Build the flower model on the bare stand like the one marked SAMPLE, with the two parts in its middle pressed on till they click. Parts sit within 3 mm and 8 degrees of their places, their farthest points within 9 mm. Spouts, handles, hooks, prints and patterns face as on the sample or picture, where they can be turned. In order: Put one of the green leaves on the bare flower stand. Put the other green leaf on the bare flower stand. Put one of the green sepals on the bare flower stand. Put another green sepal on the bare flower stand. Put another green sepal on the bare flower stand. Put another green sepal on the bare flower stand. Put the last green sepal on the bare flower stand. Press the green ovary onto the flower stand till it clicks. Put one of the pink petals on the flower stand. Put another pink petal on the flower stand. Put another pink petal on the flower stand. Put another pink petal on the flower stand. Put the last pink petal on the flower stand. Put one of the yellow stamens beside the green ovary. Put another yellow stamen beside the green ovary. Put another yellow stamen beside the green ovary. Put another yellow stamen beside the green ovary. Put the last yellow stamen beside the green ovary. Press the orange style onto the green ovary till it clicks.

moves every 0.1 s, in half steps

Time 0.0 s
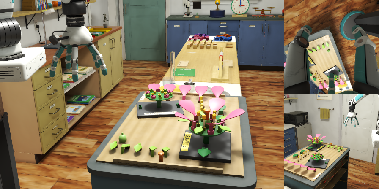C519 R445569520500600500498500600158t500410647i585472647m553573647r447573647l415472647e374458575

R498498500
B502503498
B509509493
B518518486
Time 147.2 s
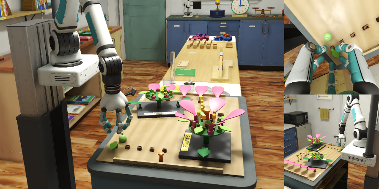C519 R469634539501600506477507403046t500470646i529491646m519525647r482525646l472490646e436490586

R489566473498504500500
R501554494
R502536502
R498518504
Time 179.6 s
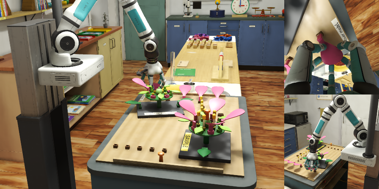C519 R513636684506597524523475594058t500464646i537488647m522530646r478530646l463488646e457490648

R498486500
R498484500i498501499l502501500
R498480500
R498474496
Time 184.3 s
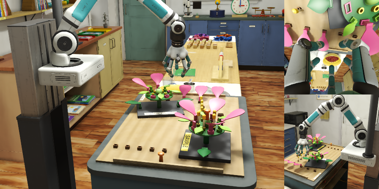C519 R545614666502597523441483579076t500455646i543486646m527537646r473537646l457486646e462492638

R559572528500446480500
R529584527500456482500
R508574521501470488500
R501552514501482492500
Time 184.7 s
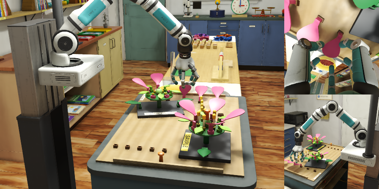C519 R554630672505597524417491555076t500455646i543486646m527537646r473537646l457486646e474503642

R499536508
R496526504502498498500
R498514502
hold
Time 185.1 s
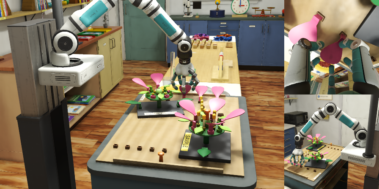C519 R554636673506597525415492552076t500455646i543486646m527537646r473537646l457486646e476507643

hold
hold
R496498498t500502500i498501500m498498500r502498500l503501500
R496500500500502498500t500506500i494502500m496495500r504495500l506502500
R498500500t500509500i491503500m494492500r506492500l509503500
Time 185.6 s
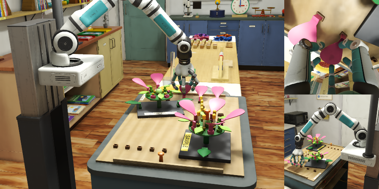C519 R554637673507597525415493552069t500458646i540487646m525534646r475535646l460487646e476506643

Rt500504500i496501500m497496500r502496500l504501500
Rt500504500i496501500m497496500r502496500l504501500
Rt500501500i499500500m499499500r501499500l502500500
R498494498i498500500m498497499r502498499l503501499
R498490498
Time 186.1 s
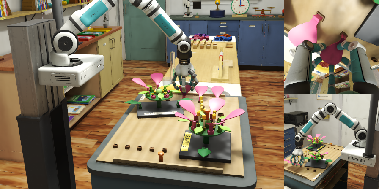C519 R554636673507597525415493552061t500462646i535488646m523531647r477531647l464488647e476506643

R496486498
R496482500
R498476500
R496470498500502500500m498499500r500499500
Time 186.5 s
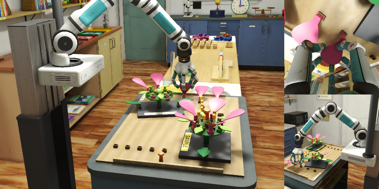C519 R554633673507597525415493552060t500462646i535488646m523531646r478531646l464488646e475505643

R490454483502514500500
R480440466502532500500t500502499
R471430437504554500500
R461426416504574498500m499498499
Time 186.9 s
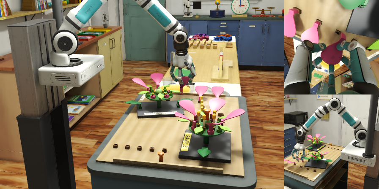C519 R551622666513596524430492571060t500462646i534488646m522531647r478531646l464488646e466495639

R458424404504582498500t500501500r501499500
R458428408504582498500
R463454421502570498500
R468484441500554498500
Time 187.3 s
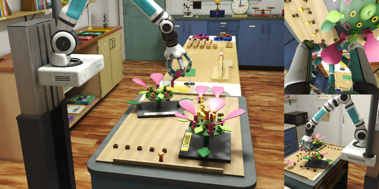C519 R543608647527595515480490597060t500462646i534488646m523530646r478531646l465488646e448483632

R480510468500532500500l501500500
R491522489500512500500
R498518498r500499500
hold
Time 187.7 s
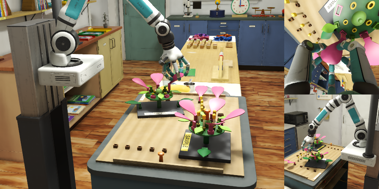C519 R541611643529595511494490599060t500462646i534488646m523530646r478531646l464488646e447483632

Rm498499500
hold
hold
R498498498500502500500
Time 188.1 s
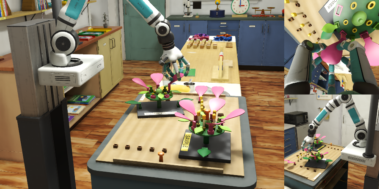C519 R541611643529595511494490599060t500462646i534488646m522531647r478531646l464488646e447483632

R498500498500506500500
R498506498
R498510498
hold
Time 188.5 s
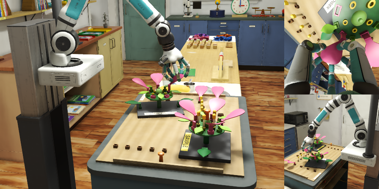C519 R541613643529595510497491599060t500462646i534488646m522531647r478531646l464488646e448483632

Rm499499499
hold
hold
R498496498
R498494500
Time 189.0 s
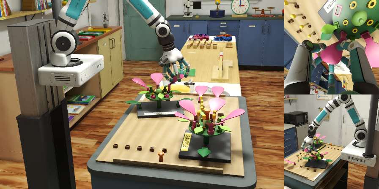C519 R541612643529595510497491599060t500462646i534488646m522531646r477531646l464488646e448483632

R498490500
R498488498
R498490498t500502500i499501500m498498500r502498500l503501500
hold
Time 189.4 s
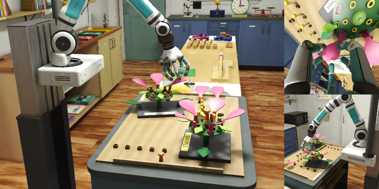C519 R541611643529595510497491599057t500463646i534489646m521529646r479530646l466488646e447483632

Rm499498500l502501500
R498498498t500501500m500499500l500501500
Rr500499500l501501500
R500498500t500496500i504499500m502504500r498503500l496499500
R504500500t500489501i511496501m507510501r493509501l489496501
R506502499t500484500i516495500m509513500r490513500l484495500
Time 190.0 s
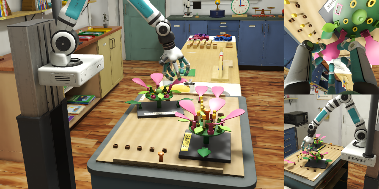C519 R542611643529595510497491599062t500460646i537488646m523531646r478531647l464488646e448483632

R504504502t500487500i513495500m508511500r492512500l486495500
R504504502i508497500m505507500
R504506502
R504506500r499501500
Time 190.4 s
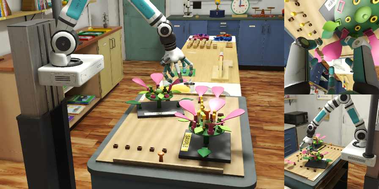C519 R543613644529595510497491599088t500448647i549484646m530542646r470542647l450484647e450484632

R504506500
R502502500
hold
hold
hold
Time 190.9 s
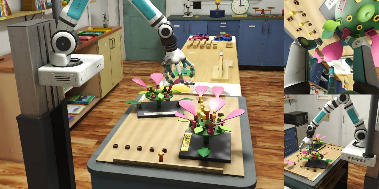C519 R544614644529595510497491599089t500447646i550484646m531542647r469542647l450484647e451485632

R498502498
R498504498
R498506498
R496504496
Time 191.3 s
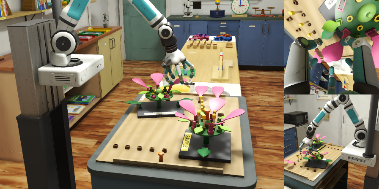C519 R544615644529595510497491599089t500447646i549484646m531542647r469542647l450484647e452485632

R494504497
R494502497
R494502497i503499501
R492500497
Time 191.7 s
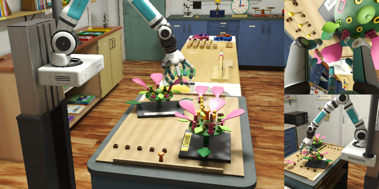C519 R543615644529595510497491599089t500447646i547485646m531542647r469542647l450484647e452485632

R490500497i505499501
R489500495
R489500495i506498501
R489502495i507498501
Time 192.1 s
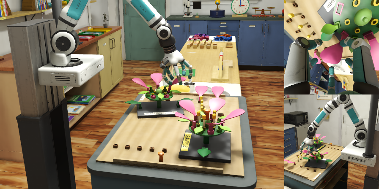C519 R542615643529595510497491600089t500447646i547485646m531542647r469542647l450484647e451485632

hold
Ri508498501
R496502498i508497501
Ri509497501
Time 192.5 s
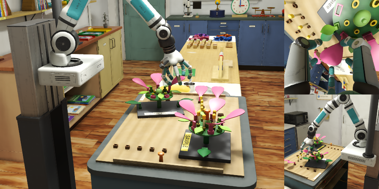C519 R542615643529595510497491600089t500447646i548485646m531542647r469542647l450484647e451484632

hold
Ri509497501
Ri509497501
hold
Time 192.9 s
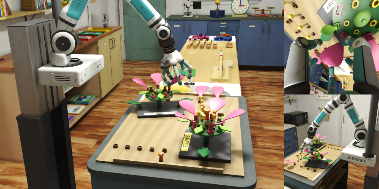C519 R542615643529595510497491600089t500447646i550484646m531542647r469542647l450484647e451484632

hold
hold
hold
R496506498
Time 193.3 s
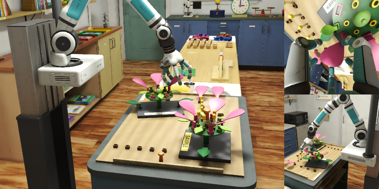C519 R542615643529595510497491600089t500447646i551484646m531542647r469542647l450484647e451484632

R496510498
R496510498
R496510498
R496510498
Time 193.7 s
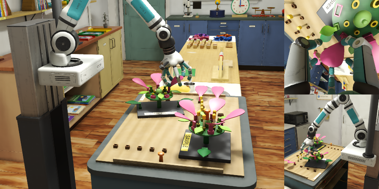C519 R541617643529595510497491600089t500447646i550484646m531542647r469542647l450484647e451485632

R496508498
R496508498
R496506498i508497502
R496500498
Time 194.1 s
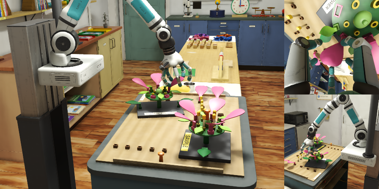C519 R541617643529595510497491600089t500447646i549484646m531542647r469542647l450484647e452485632

R496494498i509497502
hold
R496498498
Ri505498500
Ri504499500
R496498498t500502500i502499499m499499500r501498500l502501500
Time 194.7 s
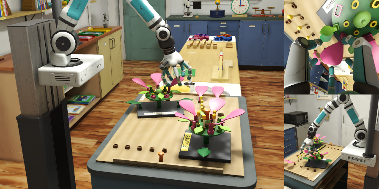C519 R541616643529595510497491600089t500447646i554482648m531542647r469542647l450484647e451485632

R498486498t500505500i496501499m497496500r503496500l505502500
R502470502i491503499r503496500
R514448515t500505500i489504500m497496500r503496500l505502500
R529438531500494498500i497501499m498497499r503496499l504501499
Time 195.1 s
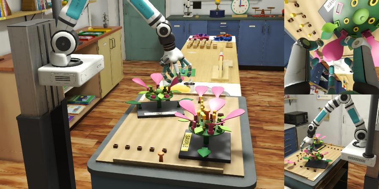C519 R543611644529595510497491599080t500452647i547484647m528539647r472539647l454485647e448483632

R557452546500474500500t500510498i489504498m491488497r509488497l514504497
R582474556498452502500t500501500i498501500m499499500r500499500l501500500
R599500558498438504500
R599520556498430504500
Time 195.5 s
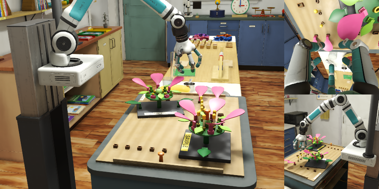C519 R559605656523596517466492594070t500456646i542486646m525535646r475534646l460487646e459490635

R582552548498428502500
R560580538498432500500
R537598526498440500500
R518598516500452500500
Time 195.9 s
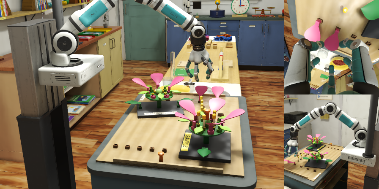C519 R573620665510597523425492566075t500455647i543486647m526537646r473536647l457486646e479509639

R507578509500468498500
R503554506500480498500
R501536506
R501528506
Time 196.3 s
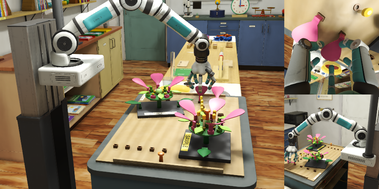C519 R575634667506597525415492552075t500455647i543486647m526537646r473536647l457486646e485518640

R498514502
hold
hold
R498498498
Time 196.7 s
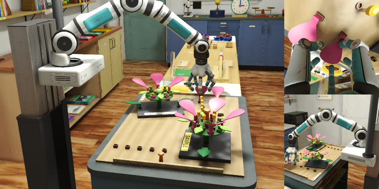C519 R575636668507597525415492552075t500455647i543486647m526537646r473536647l457486646e486520640

Rt500502500i498500500m499499500r501499500l501501500
R498500498t500505500i495501500m497496500r503496500l504502500
R498502498t500508500i492503500m495493500r505493500l508503500
Rt500505500i495502500m497496500r503496500l504501500
Rt500505500i495502500m497496500r503496500l504501500
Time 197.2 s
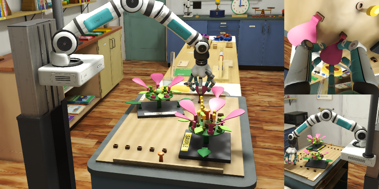C519 R575637668507597525415492552063t500461647i537488647m523532646r476532647l462488646e486520640

Rt500501500i499500500m499499500r501500500
Rt500502499i497501499m498497499r502497499l503501499
R498494500
R498490500
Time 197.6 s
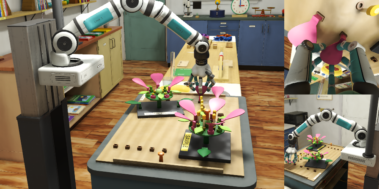C519 R575636668507597525415492552061t500462646i534489646m523531646r477531646l463488646e486520640

R498484500
R498482498
R496476498
R496466498500506500500m499499500
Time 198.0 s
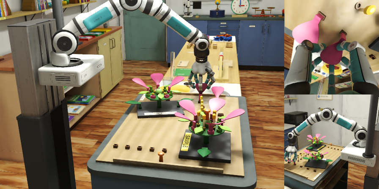C519 R575632668507597525415492553060t500462646i534489646m522531646r478531646l464488646e485518640

R492444497500520500500
R485424496500534500500
R479396494502548500500m498499499
R475378491502558500500
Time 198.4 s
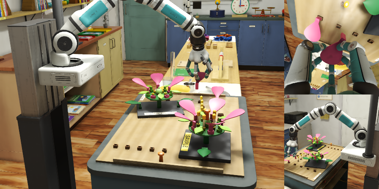C519 R572614667514596522434492575060t500462646i534489646m522531646r478531646l464488646e477506640

R472372485502566498500
R465382476502574500500
R452422449502582500500m499499500
R439464422500586500500
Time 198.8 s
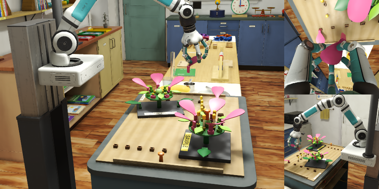C519 R564594659525596512485491599060t500462646i534489646m522531646r478531646l464488646e459490637

R432492407500588500500
R431502403500588498500r500498500
R431508403500586498500
R431508403500586498500
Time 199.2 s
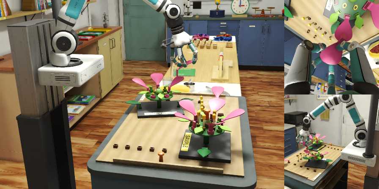C519 R550594638529596495547490587060t500462646i534489646m522531646r477530646l464488646e446482633

R431518403500586498500
R431532401498586500500
R437548414498576500500
R449560433498556500500
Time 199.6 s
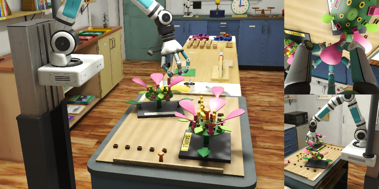C519 R536602618522595479588490547060t500462646i534489646m522531646r477530646l464488646e441480630

R465558457498534500500r501498499
R482544478498518500500
R491526491
R494510497500502500500r501499500
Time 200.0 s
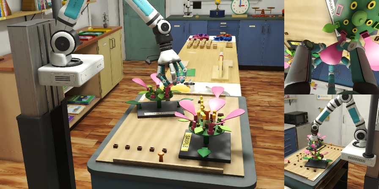C519 R533611614519595476593491536060t500462646i534489646m522531646r478530646l464488646e446482629

hold
hold
hold
R500500498
R500502498502502498500
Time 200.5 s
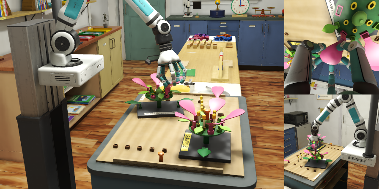C519 R533611614519595476593490536060t500462646i534489646m522531646r478531646l464488646e446482629

R498502498
R496502498m499498499
R498502498l501500500
R498504498
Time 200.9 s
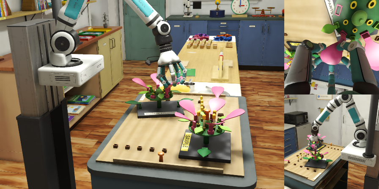C519 R533612614520595476593489535060t500462646i534489646m522530646r478531646l464488646e446482629

R498504498m498499500
R496504498r500498499
hold
hold
